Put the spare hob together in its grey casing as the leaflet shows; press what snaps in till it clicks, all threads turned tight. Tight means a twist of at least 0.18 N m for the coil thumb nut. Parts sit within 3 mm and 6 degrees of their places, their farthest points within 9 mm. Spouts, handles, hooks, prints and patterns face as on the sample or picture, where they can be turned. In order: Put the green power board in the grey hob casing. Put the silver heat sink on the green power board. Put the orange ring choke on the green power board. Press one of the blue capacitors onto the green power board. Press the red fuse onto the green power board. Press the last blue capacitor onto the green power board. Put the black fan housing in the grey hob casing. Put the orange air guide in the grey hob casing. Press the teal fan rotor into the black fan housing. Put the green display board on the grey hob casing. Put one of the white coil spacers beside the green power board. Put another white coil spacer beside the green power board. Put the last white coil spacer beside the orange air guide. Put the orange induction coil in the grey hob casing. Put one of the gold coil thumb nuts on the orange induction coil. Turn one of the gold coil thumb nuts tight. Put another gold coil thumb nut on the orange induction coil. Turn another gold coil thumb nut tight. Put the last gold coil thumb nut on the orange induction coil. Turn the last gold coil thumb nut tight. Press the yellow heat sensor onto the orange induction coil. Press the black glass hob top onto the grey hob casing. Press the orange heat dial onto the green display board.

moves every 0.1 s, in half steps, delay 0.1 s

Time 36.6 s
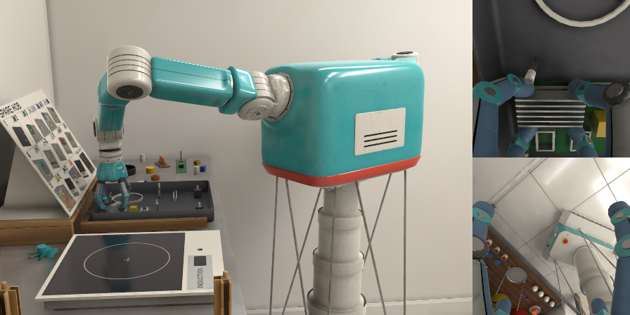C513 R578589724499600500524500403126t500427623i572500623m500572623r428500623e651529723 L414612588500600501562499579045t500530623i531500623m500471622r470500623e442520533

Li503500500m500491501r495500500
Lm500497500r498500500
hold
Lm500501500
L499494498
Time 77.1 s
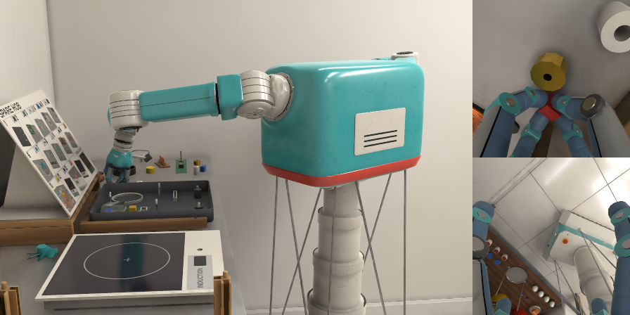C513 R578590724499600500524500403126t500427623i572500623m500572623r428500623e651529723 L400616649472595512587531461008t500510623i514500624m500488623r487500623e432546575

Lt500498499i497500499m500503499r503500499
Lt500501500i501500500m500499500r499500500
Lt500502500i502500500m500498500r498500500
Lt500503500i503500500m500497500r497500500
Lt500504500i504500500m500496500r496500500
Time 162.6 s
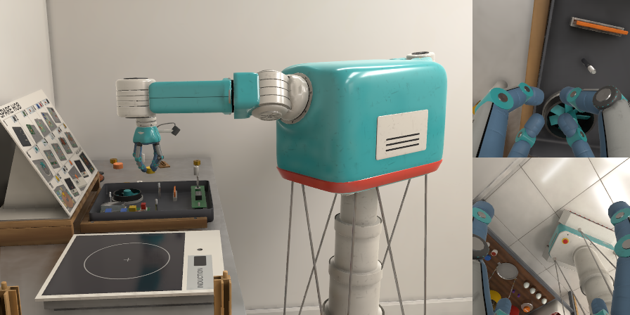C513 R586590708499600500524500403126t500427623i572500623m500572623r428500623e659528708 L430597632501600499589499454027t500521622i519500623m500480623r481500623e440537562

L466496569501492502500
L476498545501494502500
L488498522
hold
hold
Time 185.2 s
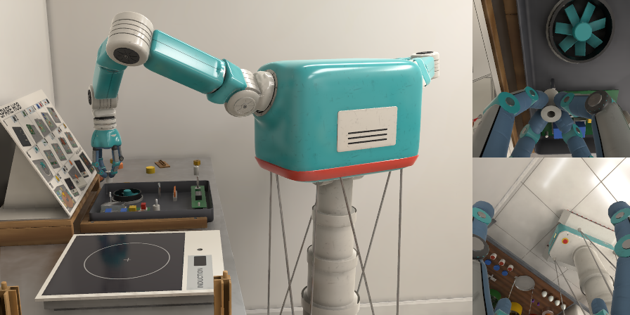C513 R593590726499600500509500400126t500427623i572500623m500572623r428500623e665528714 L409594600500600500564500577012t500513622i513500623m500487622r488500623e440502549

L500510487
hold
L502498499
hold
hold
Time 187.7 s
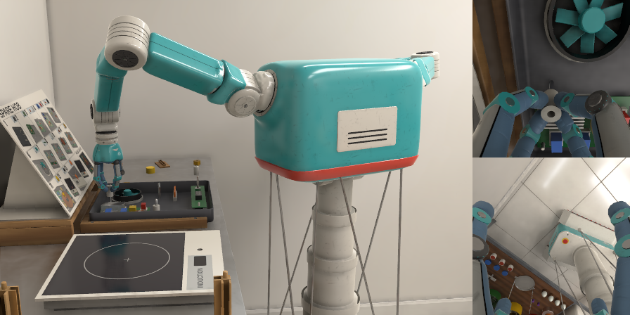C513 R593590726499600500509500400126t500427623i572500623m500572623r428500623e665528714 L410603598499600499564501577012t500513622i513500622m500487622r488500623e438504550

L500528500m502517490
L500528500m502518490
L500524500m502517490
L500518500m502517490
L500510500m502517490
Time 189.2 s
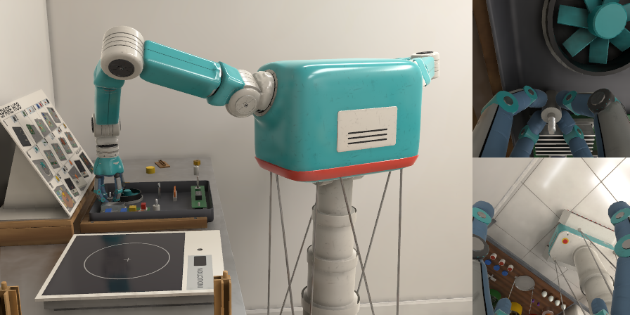C513 R593590726499600500509500400126t500427623i572500623m500572623r428500623e665528714 L409612598499600500564501577017t500516622i515500623m500485623r485500623e435510552

Lm500494500r494500500
Lt500503501
hold
Li501500500
L501496497r498500500
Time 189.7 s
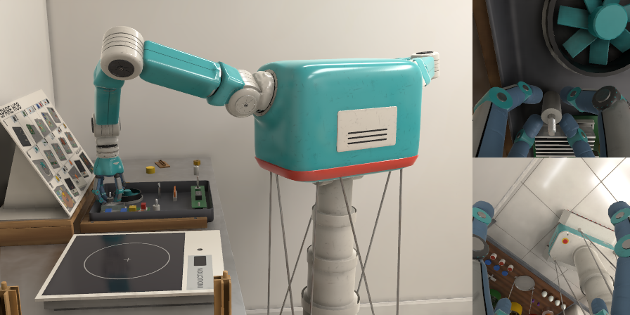C513 R593590726499600500509500400126t500427623i572500623m500572623r428500623e665528714 L409612599499600500564501577028t500521623i520500623m500479623r480500623e435510552

hold
L500488500r498500500
L500472500
L503454505r500500501
L510442515r501500500
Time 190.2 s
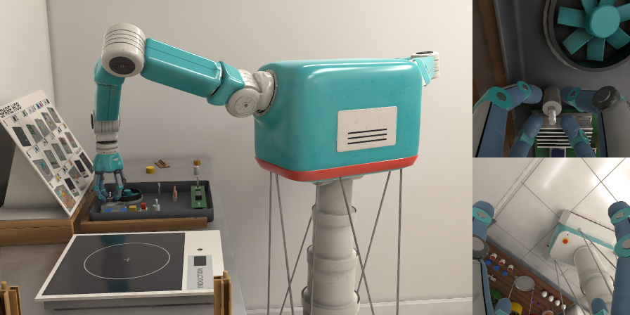C513 R593590726499600500509500400126t500427623i572500623m500572623r428500623e665528714 L409608598499600499564501577028t500521623i521500623m500479623r478500623e436508551

L520442537
L534454561
L543470579
L548484590
L551494591
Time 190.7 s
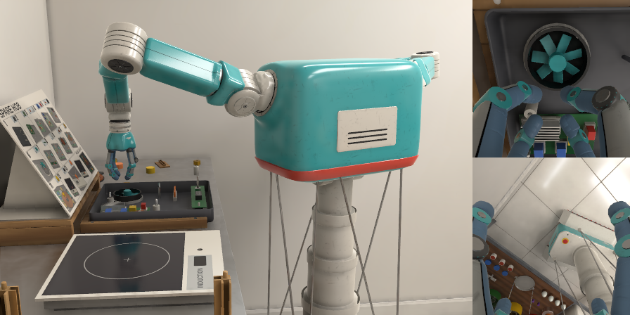C513 R593590726499600500509500400126t500427623i572500623m500572623r428500623e665528714 L417597613499600500564501577028t500521623i521500623m500479623r479500623e436508552

L552498593
L552498593e463566565
L552498593e468560576
L552496593
L554498592
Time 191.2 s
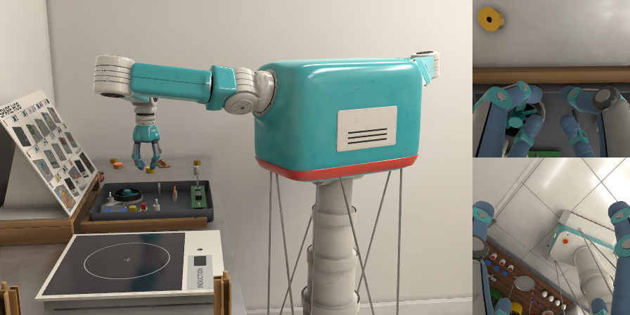C513 R593590726499600500509500400126t500427623i572500623m500572623r428500623e665528714 L431597639499600499564501577028t500521623i521500623m500479623r479500623e426524567

L552498593
L551498591
L553498590
L553496590
L554496592502498499500
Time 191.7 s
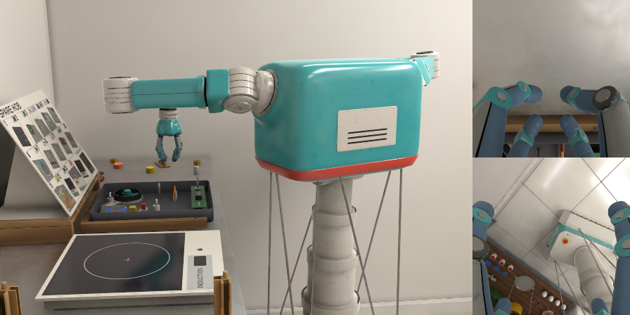C513 R593590726499600500509500400126t500427623i572500623m500572623r428500623e665528714 L445597664499600499564501577028t500521623i521500623m500479623r479500623e424539593

L552498593
L551498591500500500500
L551498586
L544498572
L531496554
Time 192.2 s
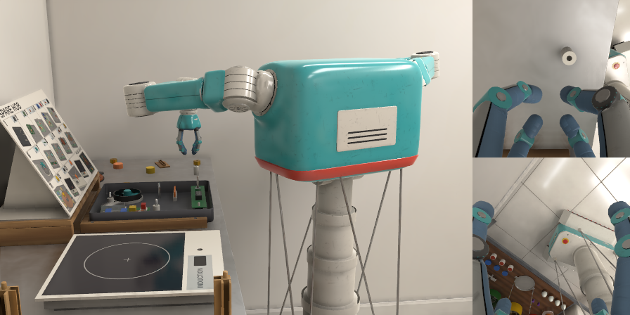C513 R593590726499600500509500400126t500427623i572500623m500572623r428500623e665528714 L459597688500600499563501578028t500521623i521500623m500479623r479500623e432545619

L518496531
hold
hold
hold
hold
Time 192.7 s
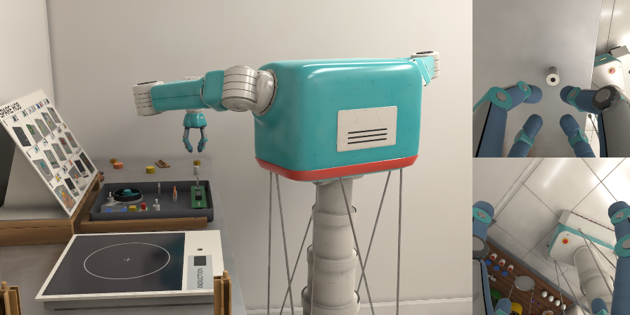C513 R593590726499600500509500400126t500427623i572500623m500572623r428500623e665528714 L462597694500600499563501578028t500521623i521500623m500479623r479500623e437545627

hold
hold
L501496497
hold
hold
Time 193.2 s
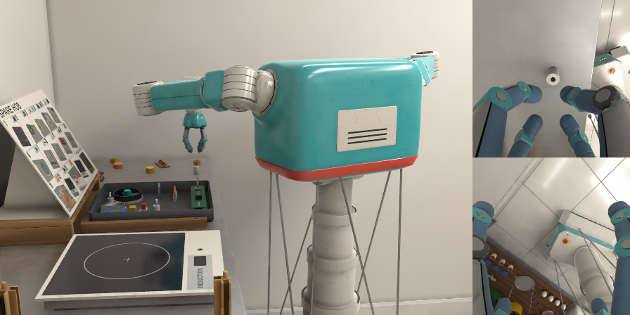C513 R593590726499600500509500400126t500427623i572500623m500572623r428500623e665528714 L462597694500600499563501578028t500521623i521500623m500479623r479500623e437545627

hold
L502514499
L502532499
L504544498
L503550501502500499500
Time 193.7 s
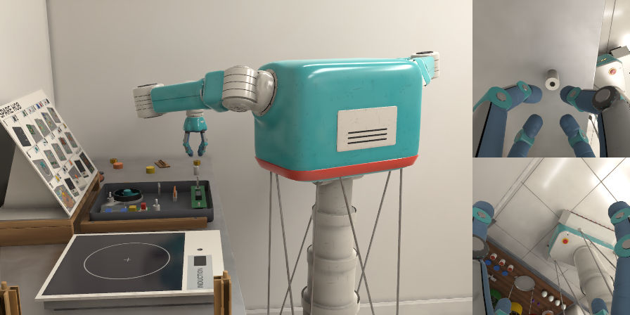C513 R593590726499600500509500400126t500427623i572500623m500572623r428500623e665528714 L462602694500600499563501578028t500521623i521500623m500479623r479500623e437547627

L502548499
L502540499
L502530499
L502520499
L501510497
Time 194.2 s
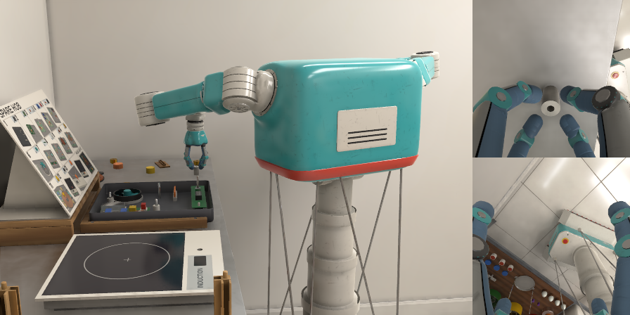C513 R593590726499600500509500400126t500427623i572500623m500572623r428500623e665528714 L462613695500600500563500578028t500521623i521500623m500479623r479500623e438553627

hold
hold
hold
Lt500495500i496500500m500505500r505500500
hold
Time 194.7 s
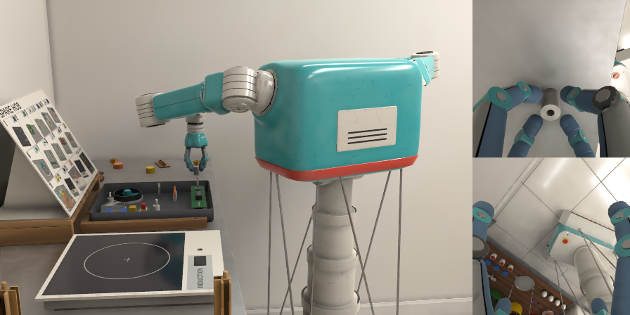C513 R593590726499600500509500400126t500427623i572500623m500572623r428500623e665528714 L462614694500600500563500578028t500521623i521500623m500479623r479500623e438554627

Lt500495500i496500500m500505500r505500500
Lt500495500i496500500m500505500r505500500
Lt500495500i496500500m500505500r505500500
Lt500495500i495500500m500505500r505500500
Lt500500499i495500500m500500499r505500500
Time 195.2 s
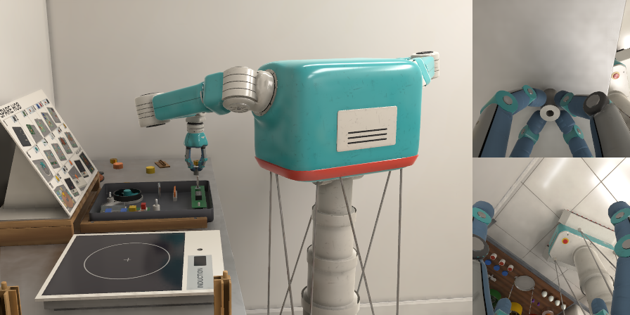C513 R593590726499600500509500400126t500427623i572500623m500572623r428500623e665528714 L462614694500600500563500578015t500513624i515500623m500485624r486500623e438554627

Lt500496498i496500498m500505497r504500498
Lt500491495i489500494m500513493r511500493
Lt500486493i482500490m500520490r518500489
Lt500486492i481500488m500521488r519500488
Lm500520489
hold
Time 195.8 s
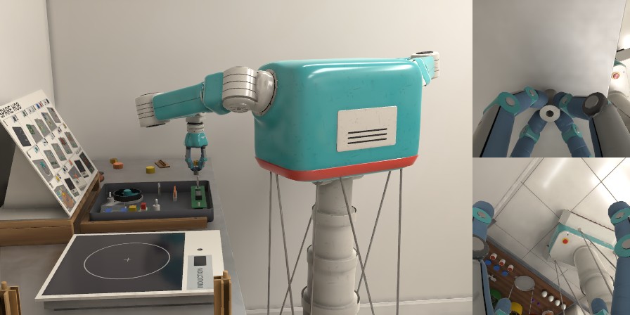C513 R593590726499600500509500400126t500427623i572500623m500572623r428500623e665528714 L462614694500600500563500578012t500512623i514500623m500486623r488500623e438554627

Li482500489
hold
L499488498
L499472498
L500452496
L497434490
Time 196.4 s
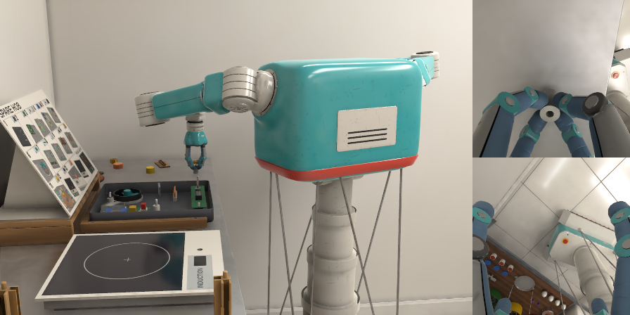C513 R593590726499600500509500400126t500427623i572500623m500572623r428500623e665528714 L462612694500600500563500578012t500512623i513500622m500486623r488500623e438552627

L491426473
L484430450
L480446427
L475468412
L472484400
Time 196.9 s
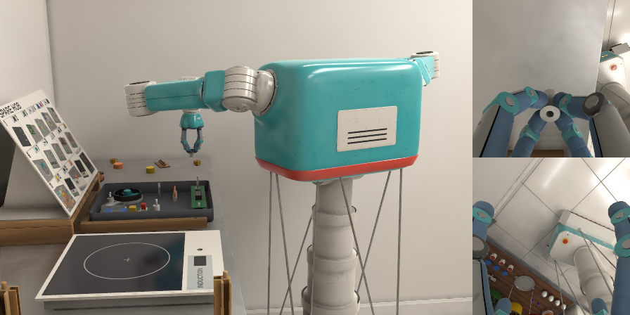C513 R593590726499600500509500400126t500427623i572500623m500572623r428500623e665528714 L459595685500600501563500578012t500512623i513500622m500486623r488500623e431544618

L470494397498500501500
L471496399
L471498399
L472498398
L472498398
